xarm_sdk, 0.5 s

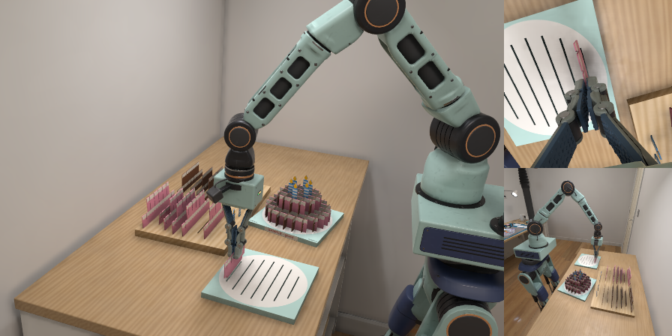R 477 175 74, 0 -1 -100, 100 -9 0, 1. Base. Camera 206 1111 669, 23 -90 -37, -96 -28 6
arm.set_servo_cartesian([477.1, 175.3, 74.5, 179.9, 0.6, 85.1])
arm.set_gripper_position(7)
base.move(0.0, 0.0, 0.0)

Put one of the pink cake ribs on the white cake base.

arm.set_servo_cartesian([476.7, 175.1, 64.0, 180.0, 0.7, 85.1])
arm.set_gripper_position(0)
base.move(0.1, -0.1, 0.0)
